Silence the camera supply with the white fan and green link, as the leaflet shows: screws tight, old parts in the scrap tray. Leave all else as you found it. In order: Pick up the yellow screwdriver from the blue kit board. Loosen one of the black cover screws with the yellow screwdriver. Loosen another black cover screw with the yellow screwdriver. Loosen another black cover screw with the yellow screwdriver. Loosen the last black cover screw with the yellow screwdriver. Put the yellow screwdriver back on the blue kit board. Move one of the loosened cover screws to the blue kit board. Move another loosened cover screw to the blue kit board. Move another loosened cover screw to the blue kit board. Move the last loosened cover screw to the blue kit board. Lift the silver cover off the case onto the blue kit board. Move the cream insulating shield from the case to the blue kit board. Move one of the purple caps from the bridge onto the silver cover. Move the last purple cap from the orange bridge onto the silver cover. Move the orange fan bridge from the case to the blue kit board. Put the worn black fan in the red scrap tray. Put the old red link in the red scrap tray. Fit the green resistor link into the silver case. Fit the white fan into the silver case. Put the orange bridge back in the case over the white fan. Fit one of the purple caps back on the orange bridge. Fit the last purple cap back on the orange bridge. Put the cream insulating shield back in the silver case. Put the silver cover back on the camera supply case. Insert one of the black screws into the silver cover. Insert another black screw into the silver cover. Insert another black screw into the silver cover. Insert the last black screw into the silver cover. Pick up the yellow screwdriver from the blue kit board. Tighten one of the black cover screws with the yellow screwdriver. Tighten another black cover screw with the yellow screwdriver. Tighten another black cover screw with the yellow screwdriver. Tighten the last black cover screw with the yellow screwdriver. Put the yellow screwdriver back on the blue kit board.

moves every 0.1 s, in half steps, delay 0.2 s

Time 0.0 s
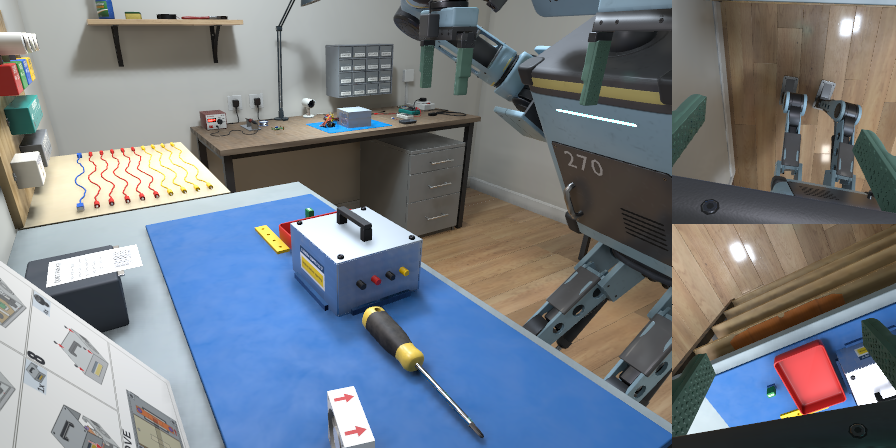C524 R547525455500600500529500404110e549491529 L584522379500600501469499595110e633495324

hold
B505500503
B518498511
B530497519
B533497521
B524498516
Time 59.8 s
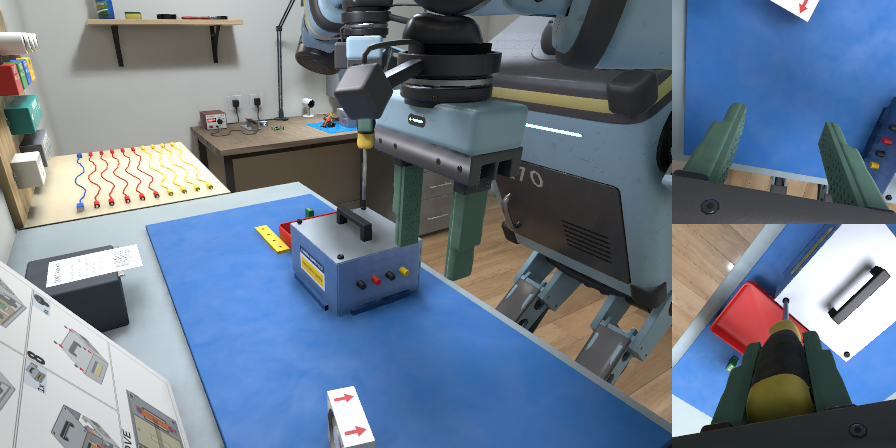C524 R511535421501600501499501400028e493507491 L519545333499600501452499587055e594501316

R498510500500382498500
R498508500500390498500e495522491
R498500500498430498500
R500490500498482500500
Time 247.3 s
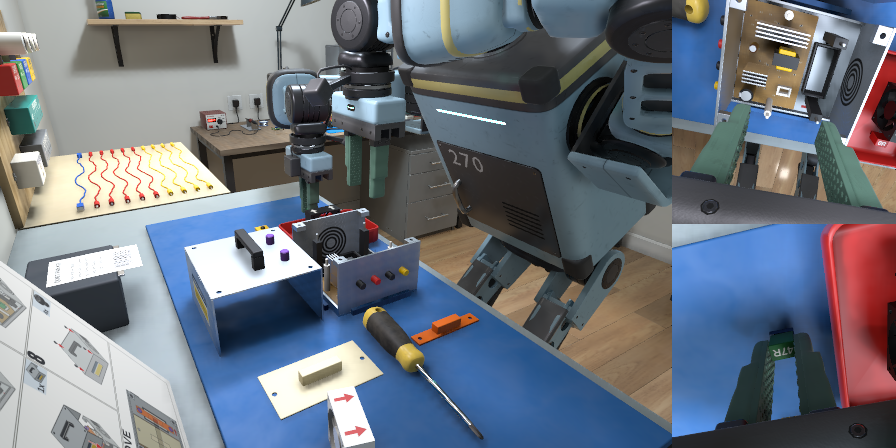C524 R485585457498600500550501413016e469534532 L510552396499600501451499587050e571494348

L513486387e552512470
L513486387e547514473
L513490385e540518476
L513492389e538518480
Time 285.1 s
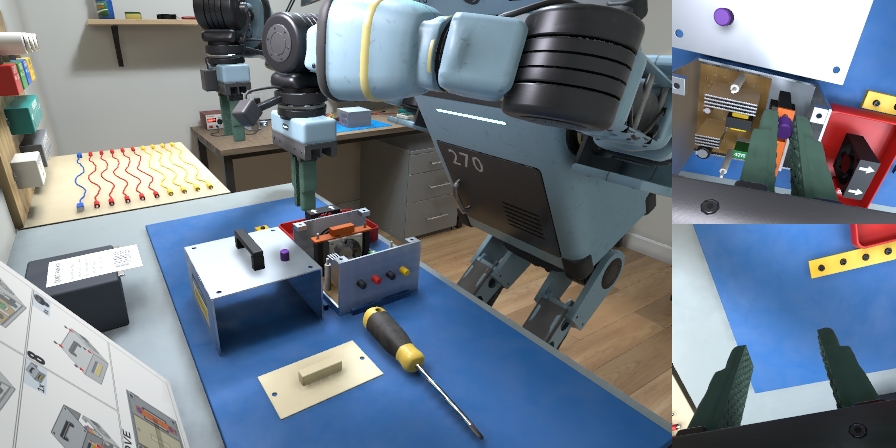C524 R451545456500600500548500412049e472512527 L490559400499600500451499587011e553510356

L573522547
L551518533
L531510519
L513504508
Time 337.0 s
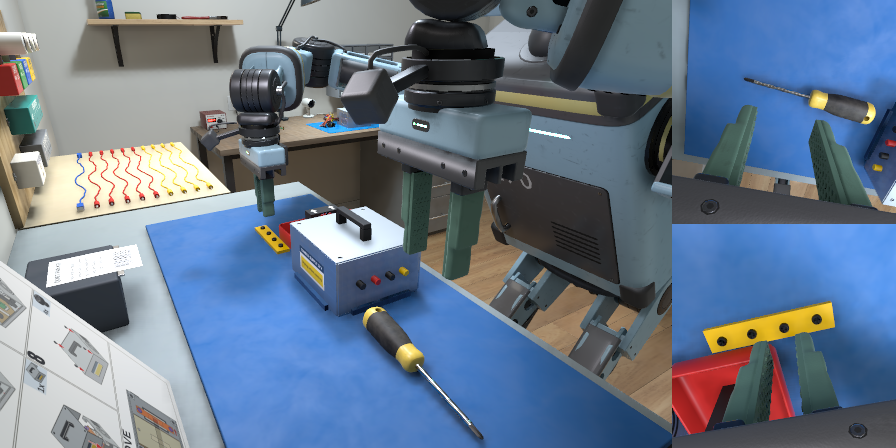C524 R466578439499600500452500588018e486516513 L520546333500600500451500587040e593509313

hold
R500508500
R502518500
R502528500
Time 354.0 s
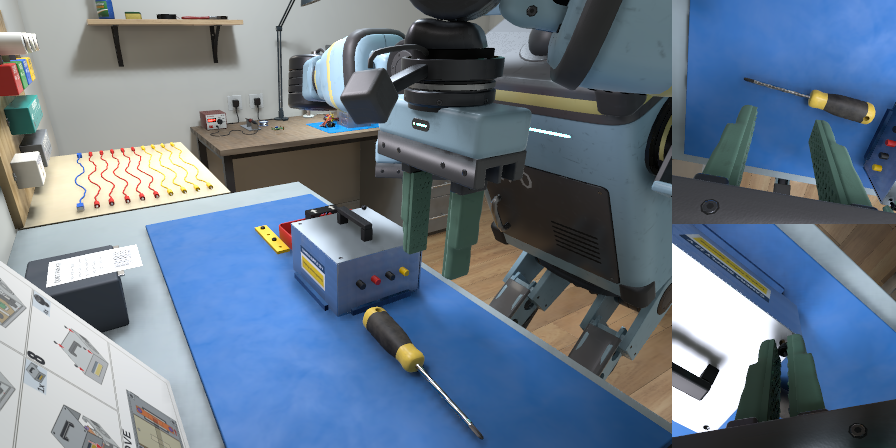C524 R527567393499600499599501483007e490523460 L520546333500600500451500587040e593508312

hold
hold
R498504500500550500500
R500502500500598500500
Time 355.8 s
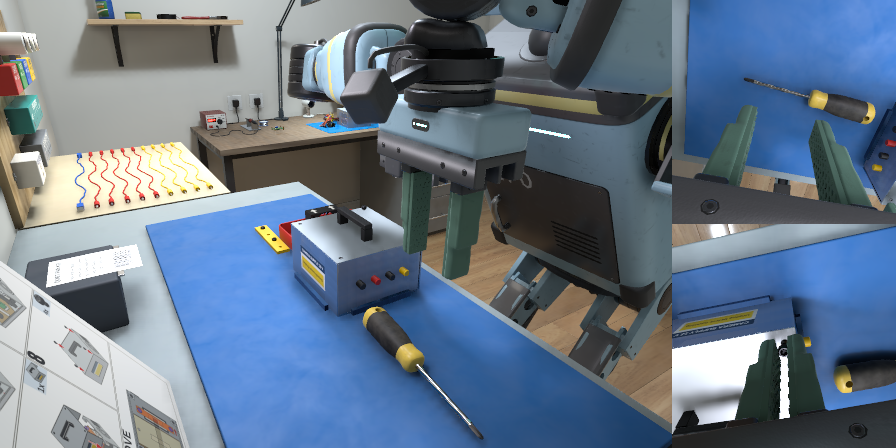C524 R527565393499600499552500415007e491518460 L520546333500600500451500587040e593508312

R500502500500394500500
R500504500500434500500
R500510502e500500500
R500512502
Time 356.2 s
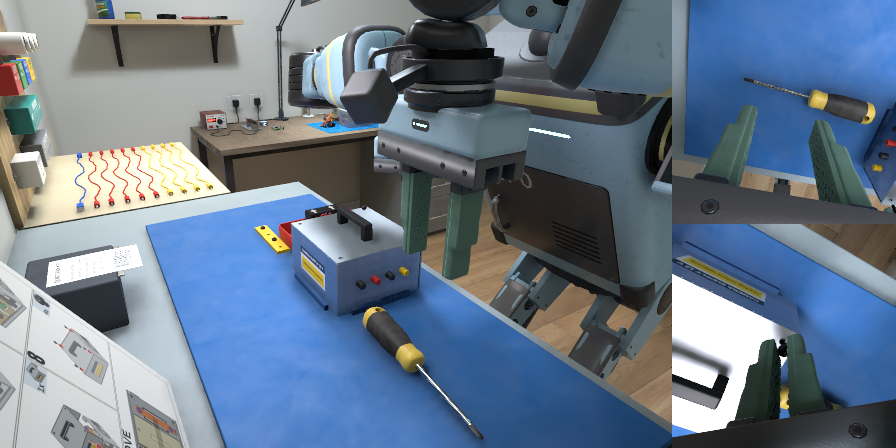C524 R527565393500600499596500473007e490522460 L520546333500600500451500587040e593508312

R500512502500500500500
hold
R500506500
hold
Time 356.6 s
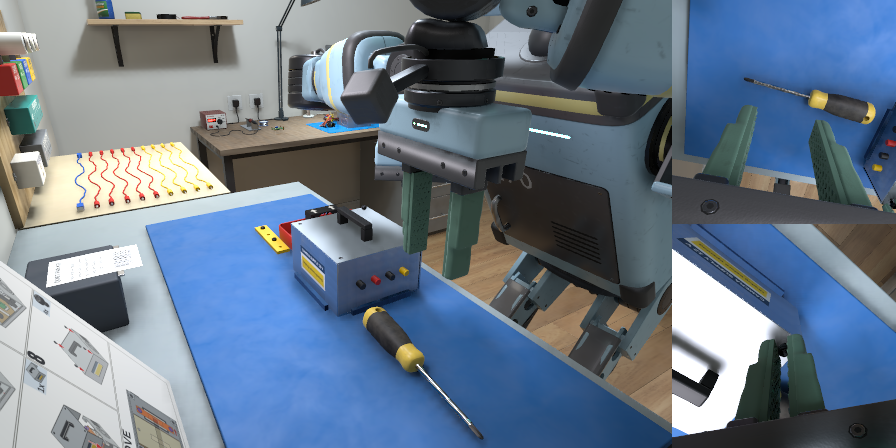C524 R527567393500600499598500483007e490522460 L520546333500600500451500587040e593509312

hold
R500504500500548500500
R500502500500596500500
R500502500500614500500
R500502500500608500500e504482501
R500498500500566500500
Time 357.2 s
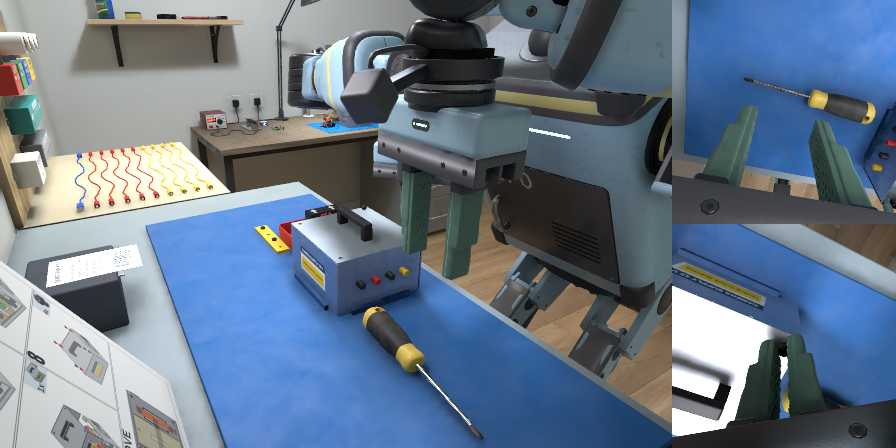C524 R527567393500600499586500450007e490522460 L520546333500600500451500587040e593509313

R502494500500524500500
hold
R500498500
hold
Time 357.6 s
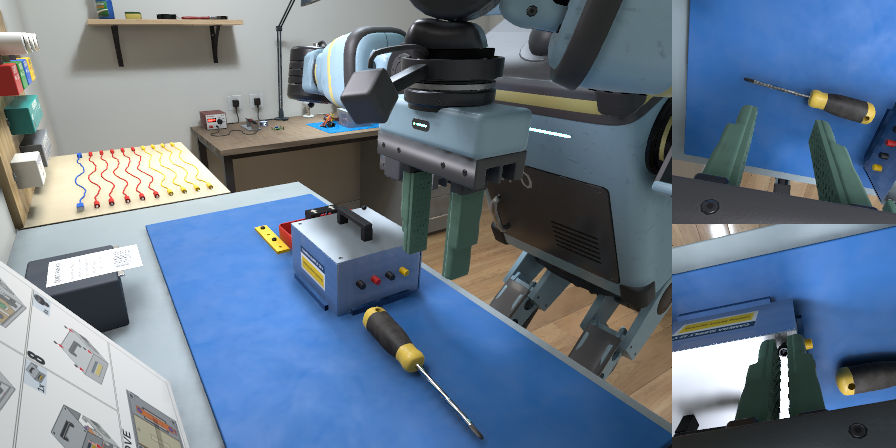C524 R527567393499600499550500413007e490519461 L520546333500600500451500587040e593508312

hold
R500494500
R500490500500492500500
R500494500500450500500
R500498500500408500500
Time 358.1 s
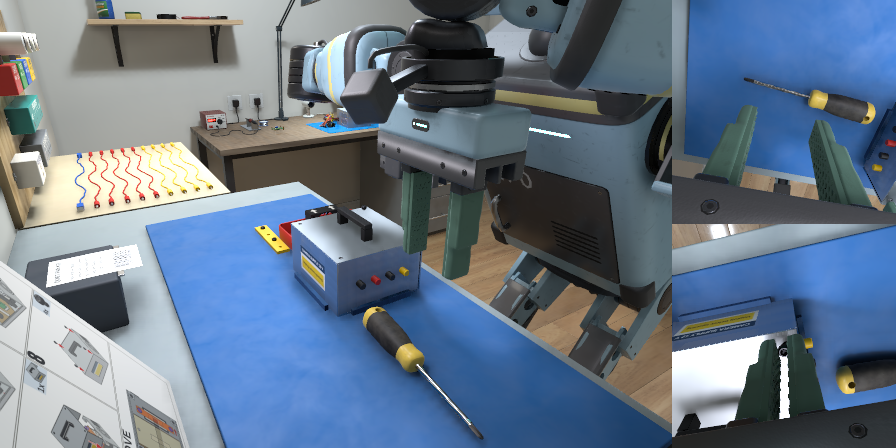C524 R527566393499600499550500413007e490518461 L520546333500600500451500587040e593508312

R500500500500390500500
R500502500502394500500
R498504498500434500500
R499510496500478500500
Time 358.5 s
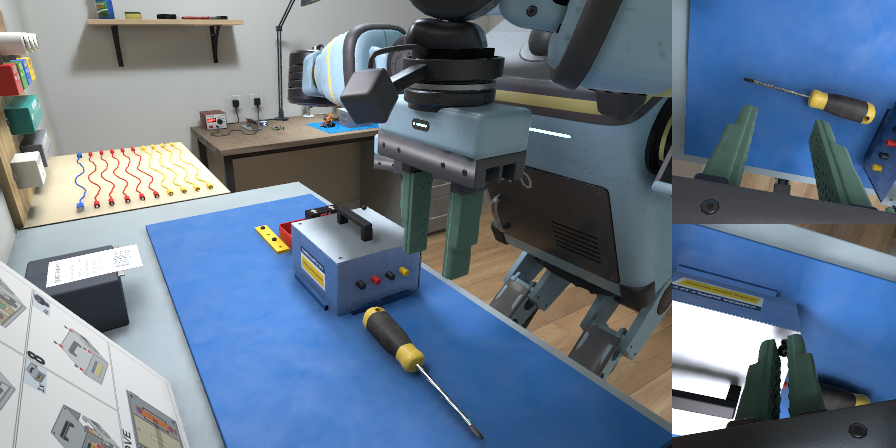C524 R527565393500600499589500455007e490521460 L520546333500600500451500587040e593508312

R499512496
R500512498
R500508500
hold
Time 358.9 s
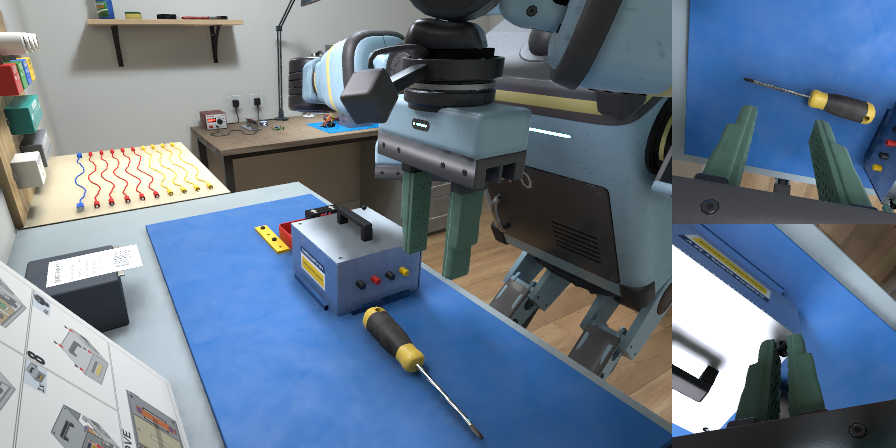C524 R527567393500600500598500483007e490523459 L520546333500600500451500587040e593508312

hold
R500500500500548500500e502486500
R500500500500598500500
R500500498500616500500
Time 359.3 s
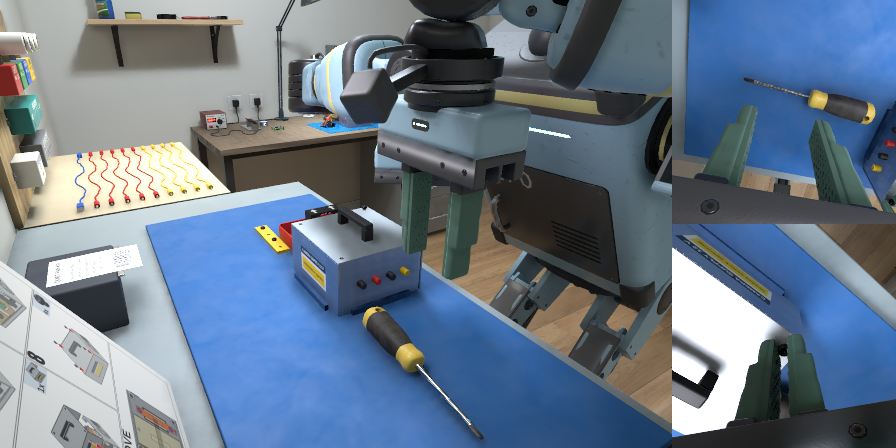C524 R526568393499600500598501482007e490524459 L520546333500600500451500587040e593508312

R500500498500616500500
R502500498500616500500e502482502 Le500502500
R502500498500616500500
R502500498500616500500
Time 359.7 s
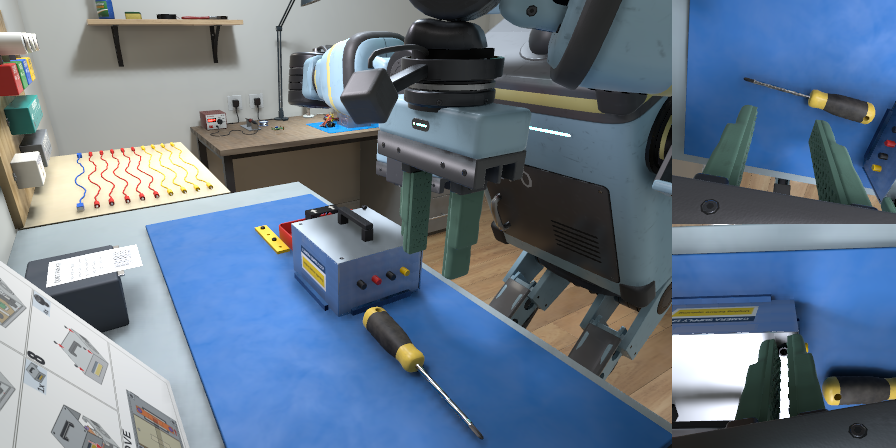C524 R526568393499600500555500417007e490521460 L520546333500600500451500587040e593508312

R500500498500616500500
R500500498498616500500e504480503
R500500498498618500500
R500500498500618500500
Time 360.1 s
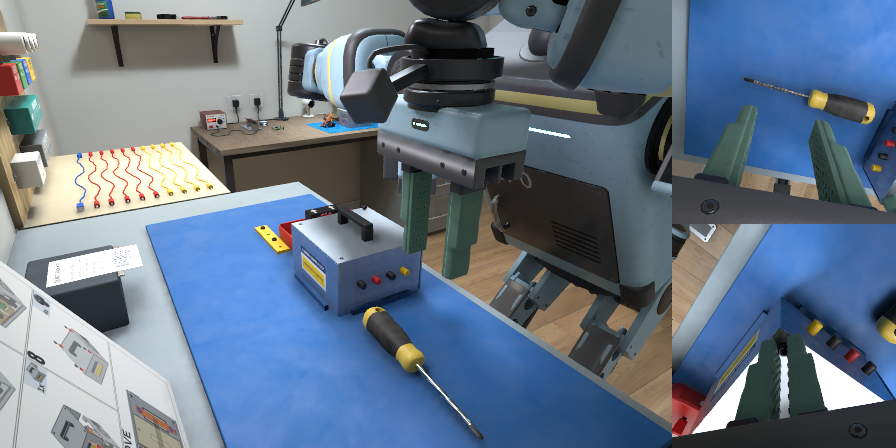C524 R526568393499600500471500404007e491517460 L520546333500600500451500587040e593508312

R500500498500616500500
R502500500500616500500e506476503
R502500500500616500500
R502500500500616500500
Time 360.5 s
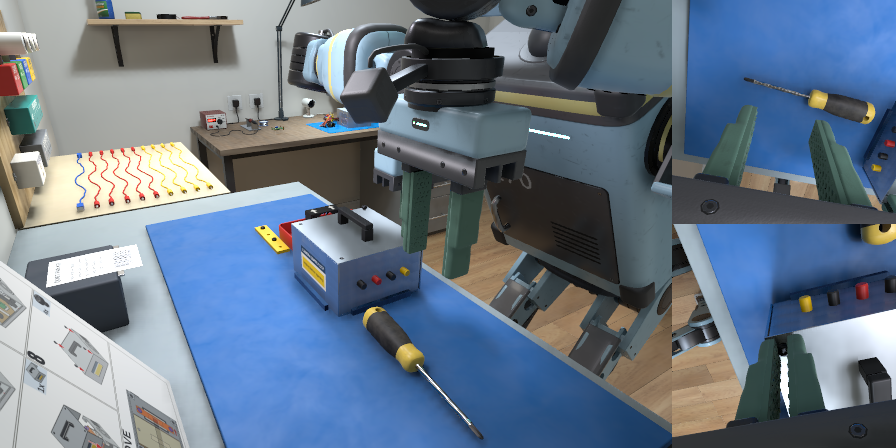C524 R526568393499600500407499463007e492513461 L520546333500600500451500587040e593509313

R502502500500616500500e508474501
R502502500500616500500
R502502500500616500500
R502502500500616500500
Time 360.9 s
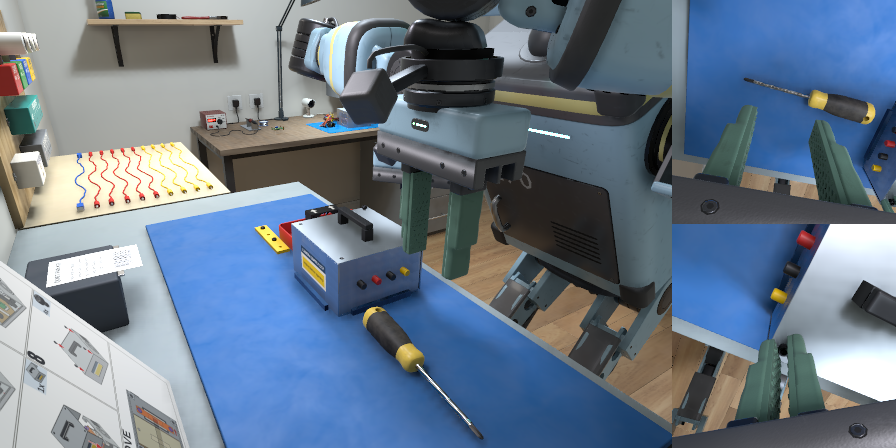C524 R526568393499600500413500549007e493508461 L520546333500600500451500587040e593509313

R502502500500616500500e512472502
R502502500500616498500
R502502500500608498500
R502498500500568500500
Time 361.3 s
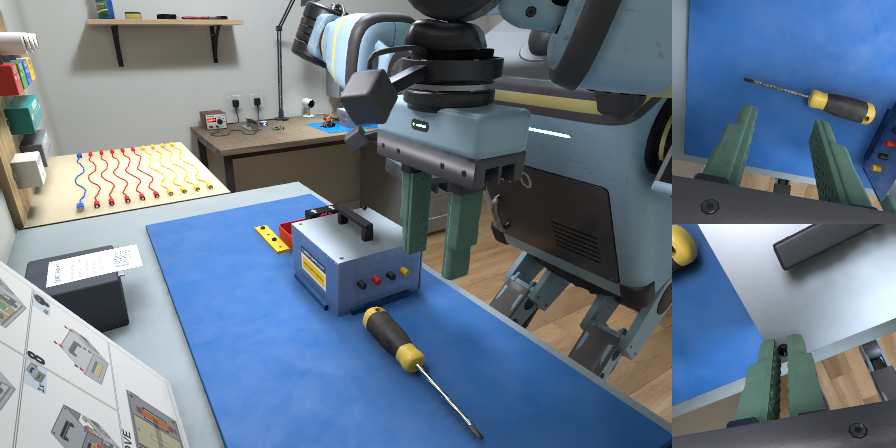C524 R526568393499600500483500598007e495502462 L520546333500600500451500587040e593509312

R502494500
hold
hold
R502494500500500500511
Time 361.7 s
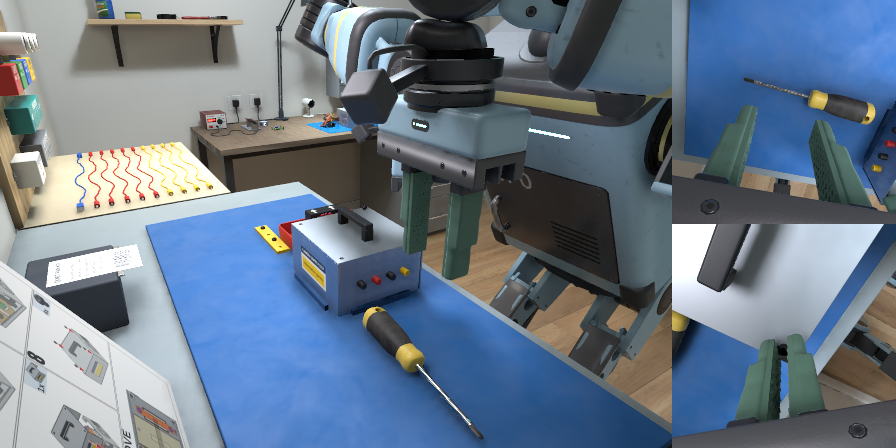C524 R526568393499600500534500594007e497498462 L520546333500600500451500587040e593509312

hold
hold
hold
R498498500
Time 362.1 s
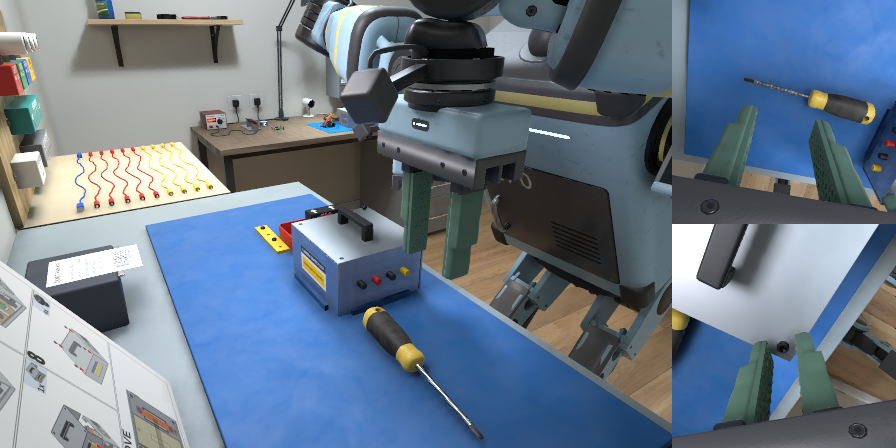C524 R527567393499600500535500594018e497498462 L520546333500600500451500587040e593509313

R498486500
R498474502500498500500
R486464514500488500500
R469460527500476500500
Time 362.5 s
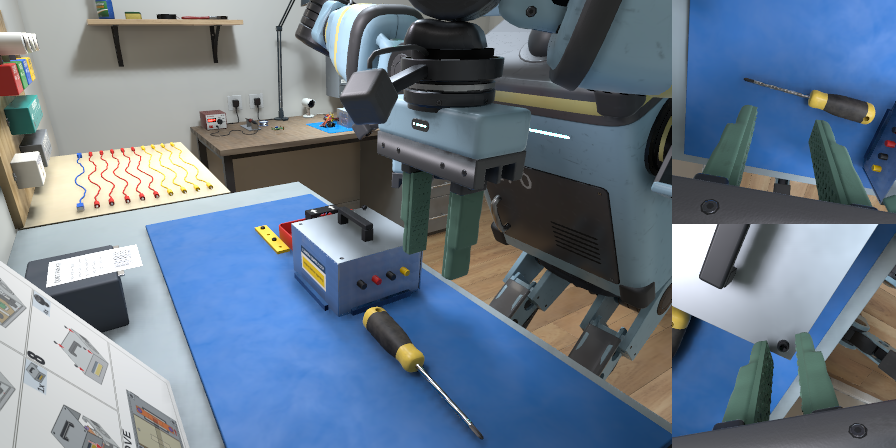C524 R526566393499600500534500594018e497498462 L520546333500600500451500587040e593509313

R448470542500462500500
R434484554500452500500e472510570
R429498561500448500500e471516578
R427504563500444500500
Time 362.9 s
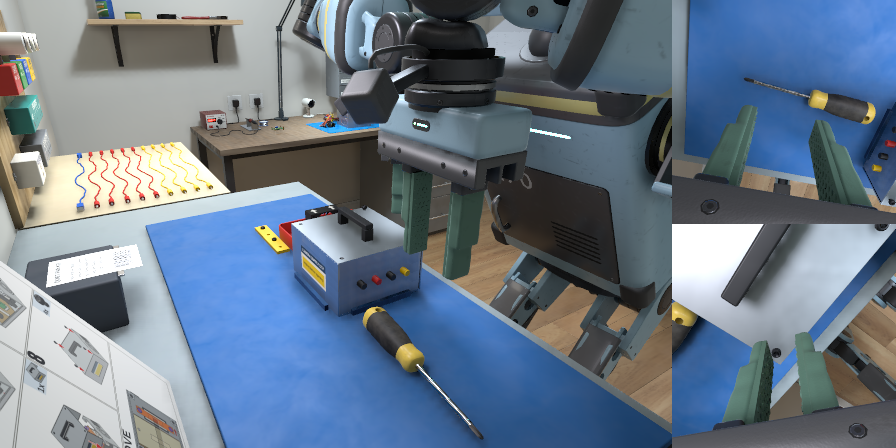C524 R520558398499600500517500599018e494497470 L520546333500600500451500587040e593509312

R427508563500444500500
R427512563502444500500
R427514563502442500500
R427516563500444500500
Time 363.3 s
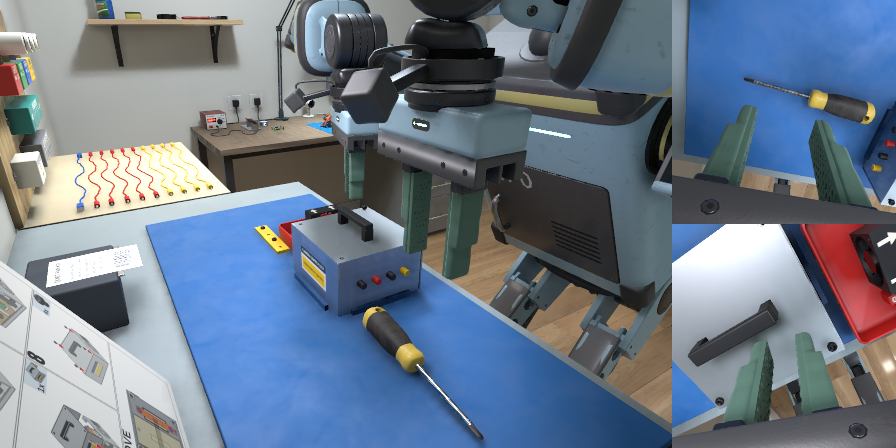C524 R504558412500600499476501597018e488502488 L520546333500600500451500587040e593509312

R427520563500444500500
R427524563500444502500e500526563
R427528563500444502500
R427532563502444500500
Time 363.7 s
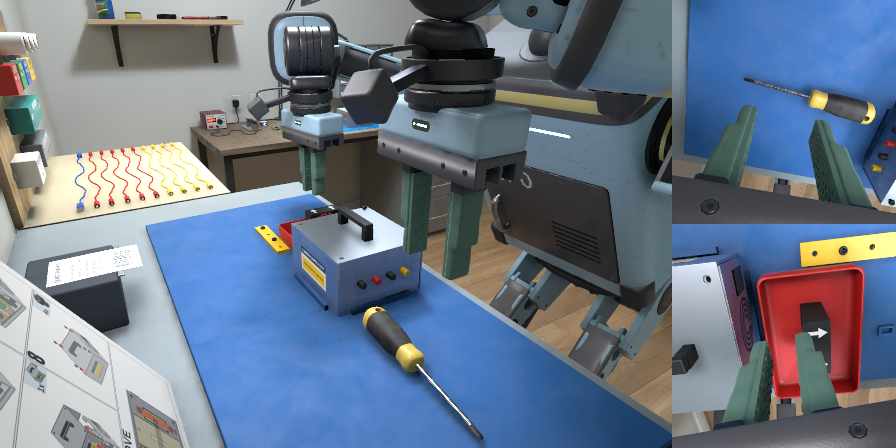C524 R488562426500600499438501578018e486510503 L520546333500600500451500587040e593509312

R429540561502446500500
R434546556500448500500
R448552544500458500500
R462558532500470502500
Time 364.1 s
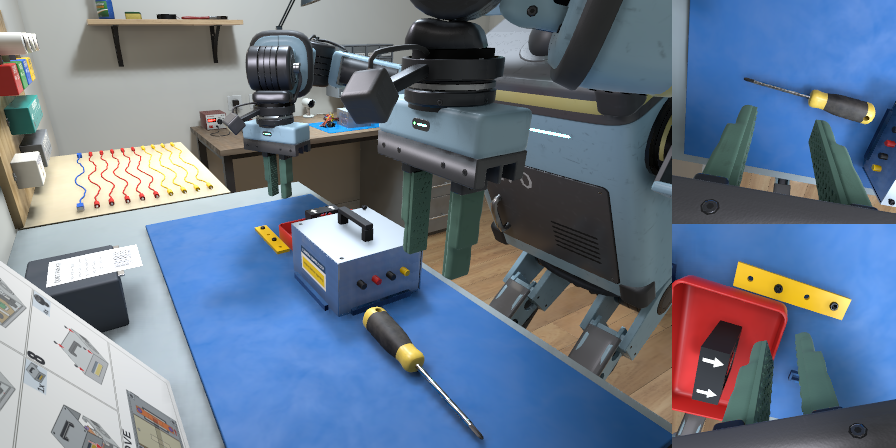C524 R472570440500600500411500546018e486517515 L520546333500600500451500587040e593509312

R481550517500484502500
R495534505
R500516500
R500506498500500500500e498496498
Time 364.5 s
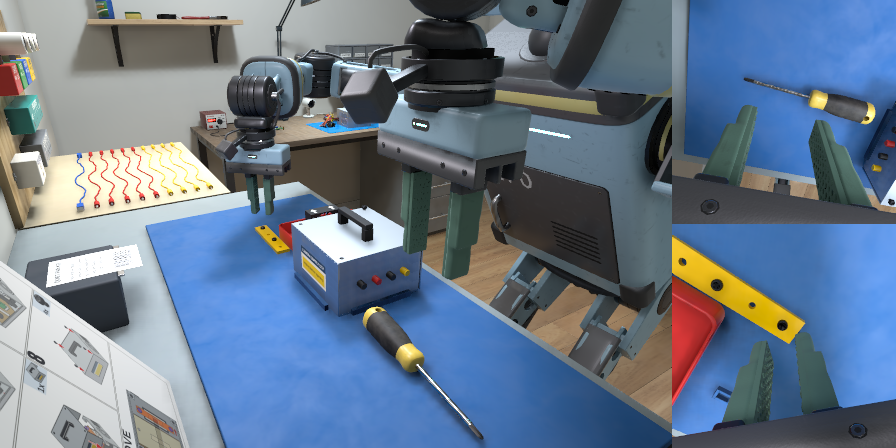C524 R463581448500600500403500524018e487524521 L520546333500600500451500587040e593509312

Re500494498
hold
R500502500
R499508496
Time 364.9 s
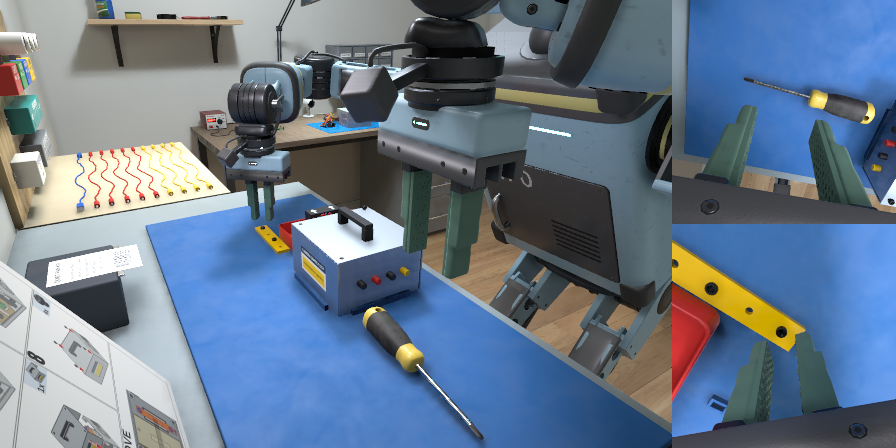C524 R463583447499600499403499523018e487524521 L520546333500600500451500587040e593508312

R499516492
R499520492
R499520496
R500512498
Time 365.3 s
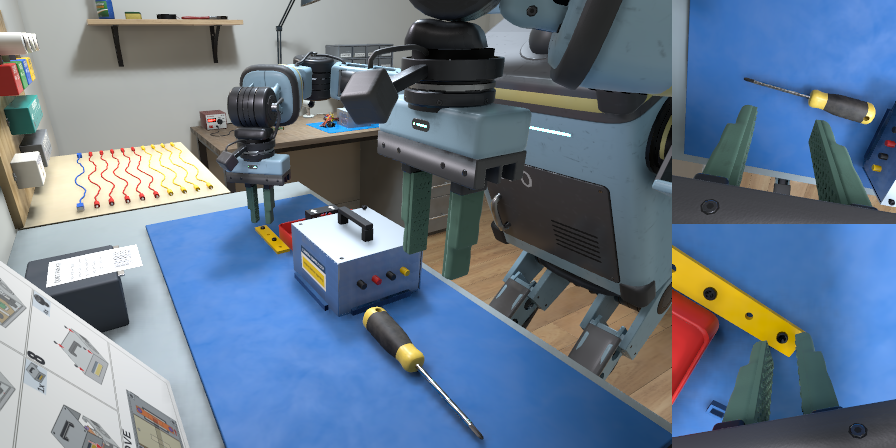C524 R463585447499600500403500523018e486525520 L520546333500600500451500587040e593508312

hold
R500500500
hold
hold
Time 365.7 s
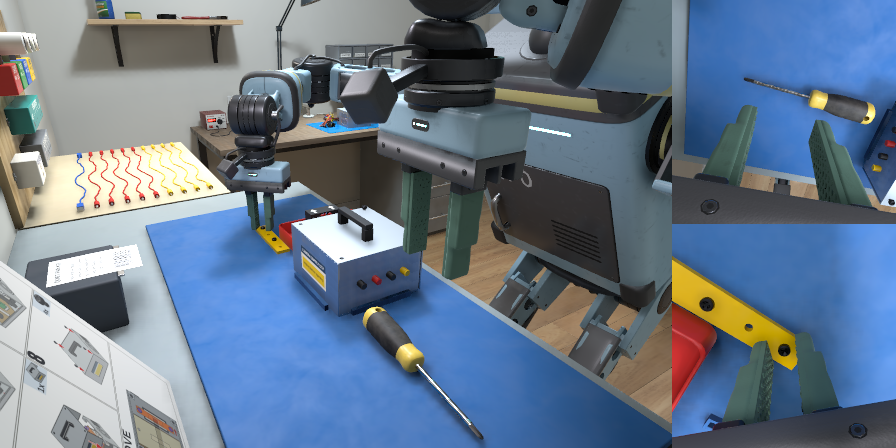C524 R463588446499600500403499523018e486526519 L520546333500600500451500587040e593508312

hold
R500500500500500500481
hold
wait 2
R500492500
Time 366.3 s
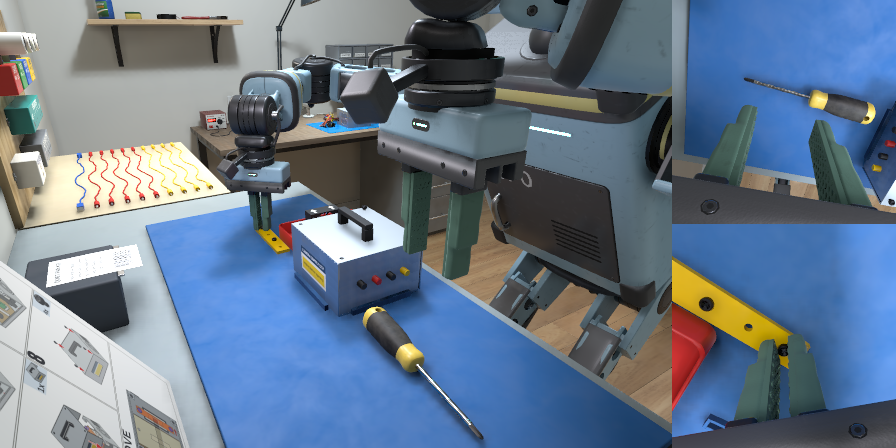C524 R463588446499600500403499523008e486526519 L520546333500600500451500587040e593508312

R500480500
R500464498500496500500
R503450496500490500500
R506446489500480500500
